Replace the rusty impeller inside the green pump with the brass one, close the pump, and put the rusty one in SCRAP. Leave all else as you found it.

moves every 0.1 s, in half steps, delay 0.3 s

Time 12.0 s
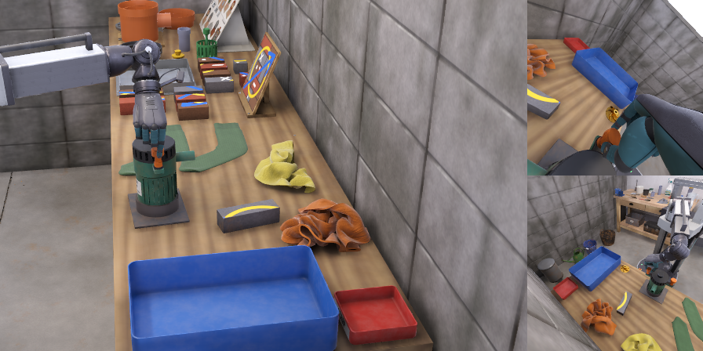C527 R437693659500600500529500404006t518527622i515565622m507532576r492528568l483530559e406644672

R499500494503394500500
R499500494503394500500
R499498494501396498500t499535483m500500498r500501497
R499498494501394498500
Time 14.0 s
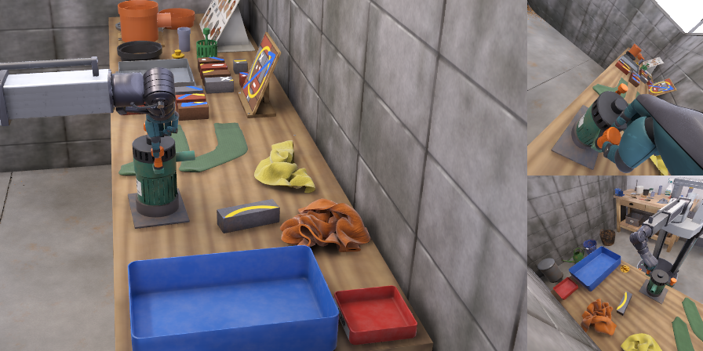C527 R436693660500600500487500599006t516529621i515567623m507532570r492529564l483531556e419644627

Ri501500500r500500499l501500500
Rt500499500r501500500
Rt500496500i500501500
Rt499493500i499505500m500500503r500500503l500500505
R501500498500506500500i499506500m500502509r499501506
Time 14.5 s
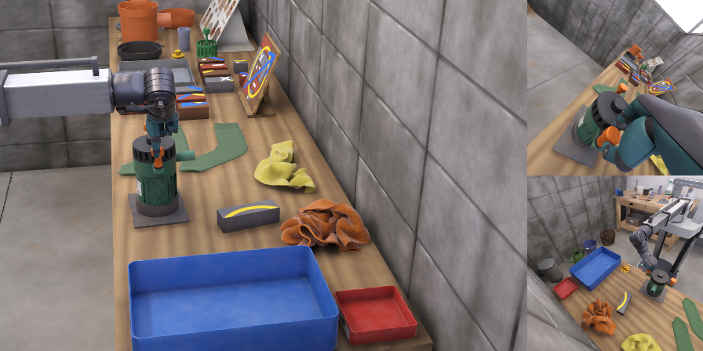C527 R436693659500600500487500599009t517527621i516570623m507532570r492529564l483531556e419644627

R501500498500526500500i499504500m499503513r499500505l499501510
R498500499499552502500t499499501i499500500r499499506l500500505
R498500499499582502500i500498500m499502505r499500506l500500506
R500500497500602500500i500498500m500501503r500501503l500500505
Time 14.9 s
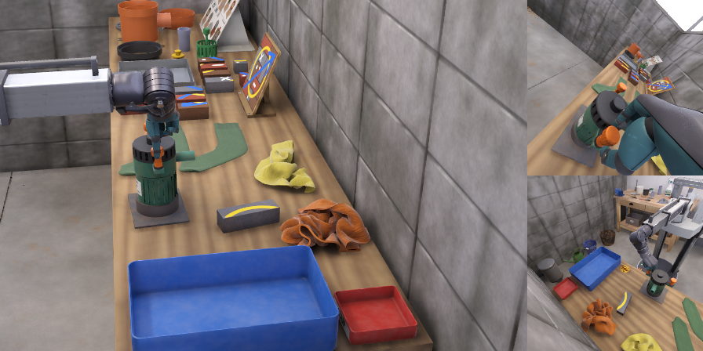C527 R437693659500600500491500600018t516521621i516576623m507533576r492529568l483531560e419644627

R500500497498608499500m500501503r500501503
R500500497498610499500r500501502
R501500498498612499500m500501502r500501502l501501502
R501500498498610499500
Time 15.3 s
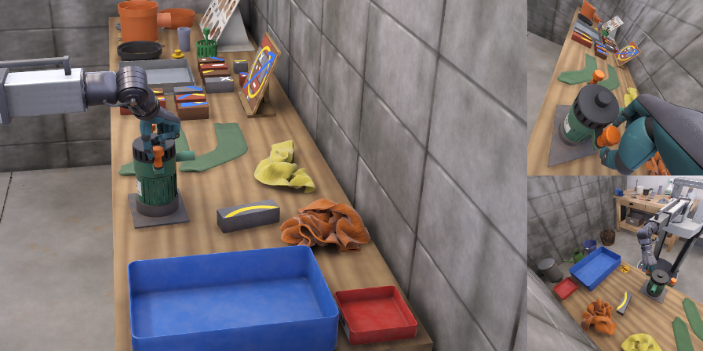C527 R436693659499600499551501586019t516520622i515574623m506535584r492530575l482531567e404644627

R500500500497612497500r500501501l500501502
R501500498497612497500
R503500500497610497500l500501501
R503500500497610500500
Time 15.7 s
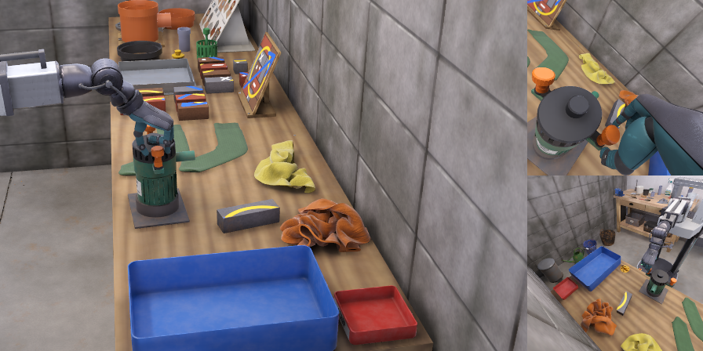C527 R436693659498600500598502522020t515521622i515574623m506536586r492531577l482531569e389644638

R503500497497612500500
R503500497497612500500
R501500498497612500500
R501498498496610502500
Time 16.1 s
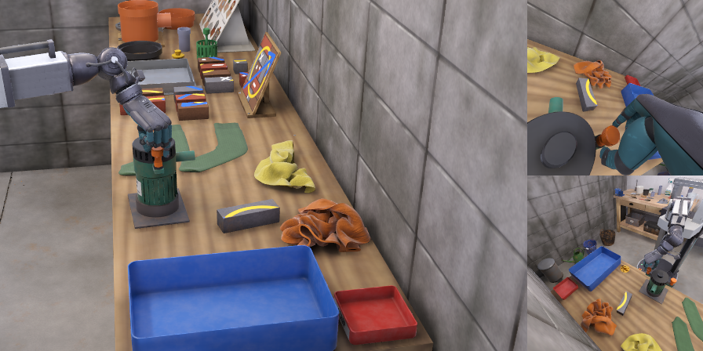C527 R436693660499600501583501445020t515521622i515574623m506536586r492531578l482532570e388644657

R501498498497612503500
R501500498497600503500
R501500498497560503500
hold
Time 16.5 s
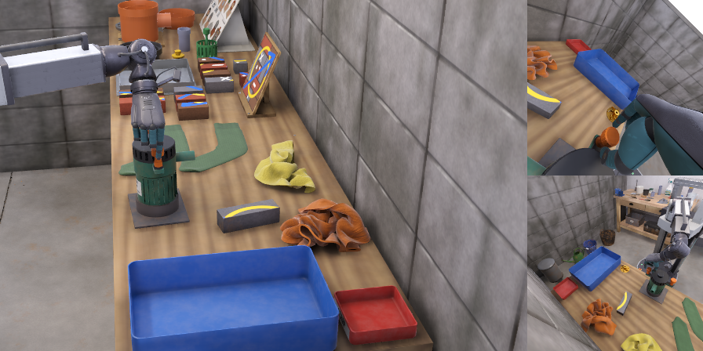C527 R436693659501600501516501401020t515521622i515574623m506536586r492531578l482532570e404644672

R501498498500504503500
hold
R501500498t500503500i500495500
Rt500507500i500492500
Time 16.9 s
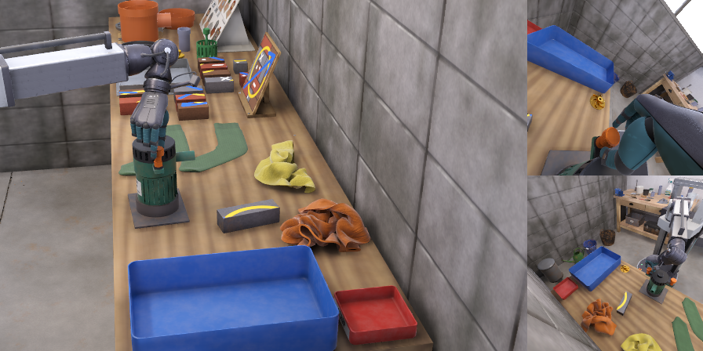C527 R436693659500600500479500402020t515521622i515574623m506536586r492531578l482532570e416644675

Ri500492499
Rt499506499i500494499
Rt500504498i500495499
Rt501512496i502488498m500499497r500499496l501500498
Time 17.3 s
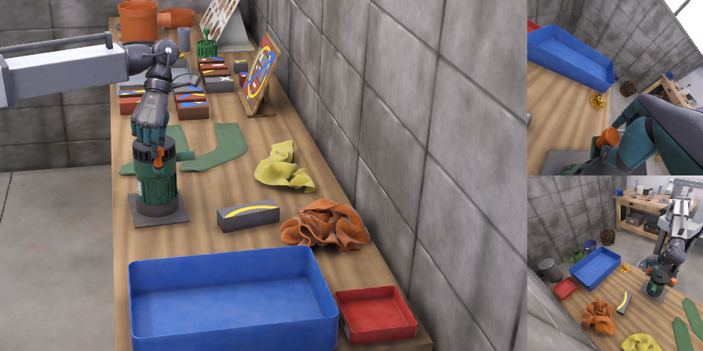C527 R436693659500600500479500402013t516524623i515568623m506536586r492531578l482532570e417644675

R501500498500496500500t502519494i503481496m500498496l501499496
R501500498500474500500t502520493i503480495m500498496r500499496l502499496
R501500498500446500500i503480495m500498496r500499496l502499496
R500500497503418500500m500498496r500499496l502500496
R500500497503400500500t501519494m500499496r500499496l501499496
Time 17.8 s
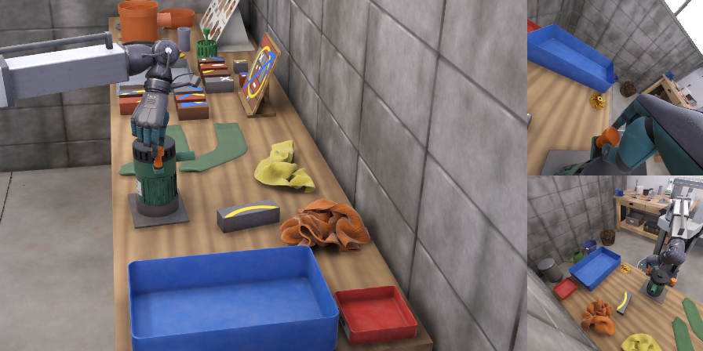C527 R436693659500600500480500402009t515526622i515566623m506536584r492531576l482532568e417644675

R500500497501392498500m500499496r500499496l501499496
R501500498501390498500m501499496r500499496l500499496
R500500497501390498500m501499496r500499496
R500500497503388500500m500499496r500499496
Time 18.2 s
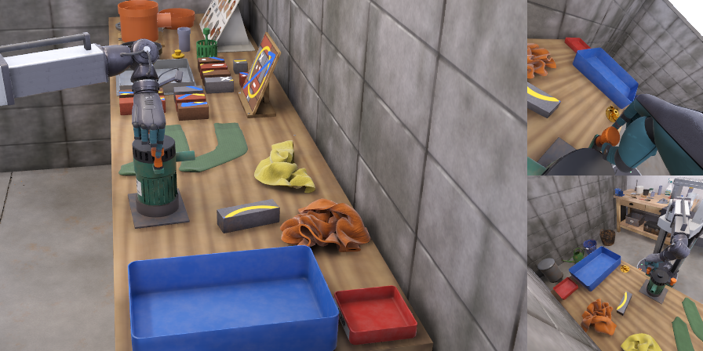C527 R436693659499600500534501406008t516527622i515566623m506533579r492530572l484531563e402644671

R500500497503390500500m500499496r500500496l500501499
R500500497503390500500
R500500497503390500500m500500497r500500497l500501499
R500500497504388501500
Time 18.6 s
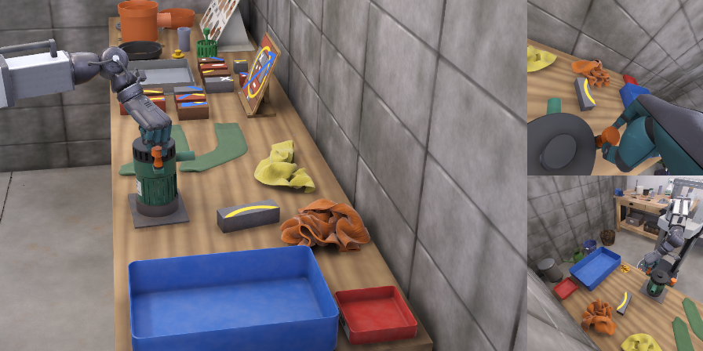C527 R437693660499600499592501460007t517527622i515566623m507532575r492528567l483530559e388644656

R500500497504388501500
R500500497504390501500t500517494r499501498l501500500
R500500497504390501500
R500498497504388501500
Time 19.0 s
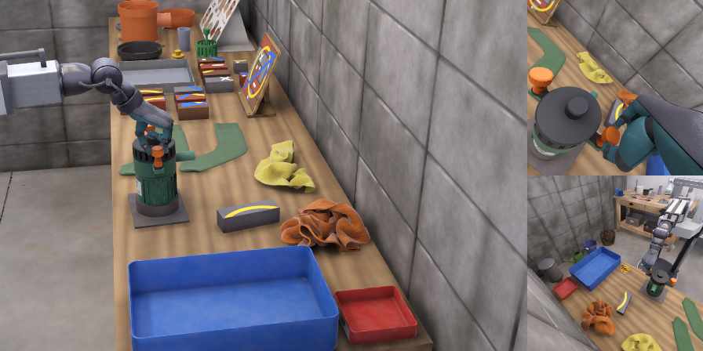C527 R437693660499600498592501540007t516528622i515567623m507532571r492528565l483531557e389643638

R501498496503388503500
R501498496503400503500
R501498496503438503500i504478494m500500499
R501498496500478503500
